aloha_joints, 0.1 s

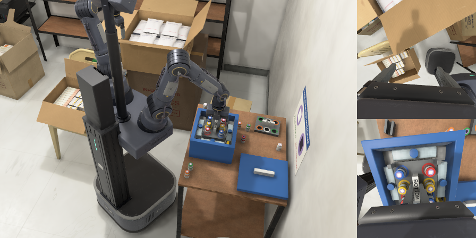R joints 26 1 -13 124 -22 45 -58, 265 -411 154, 0 1 -100, 54 -84 0, 13. L joints 28 -2 -4 98 -18 74 -29, 311 455 292, 0 0 -100, 0 -100 0, 110. Torso joints 512. Base. Camera -754 -1111 1436, 51 48 -72, 71 -71 2
[0.496, -0.043, -0.067, 1.716, -0.309, 1.289, -0.503, 1.00, 0.449, 0.016, -0.235, 2.159, -0.376, 0.779, -1.010, 0.12, 0.512, 0.000, 0.000, 0.000]

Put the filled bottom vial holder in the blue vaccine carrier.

[0.496, -0.042, -0.067, 1.716, -0.310, 1.289, -0.503, 1.00, 0.451, 0.024, -0.237, 2.164, -0.377, 0.766, -1.009, 0.07, 0.512, 0.000, 0.000, 0.000]
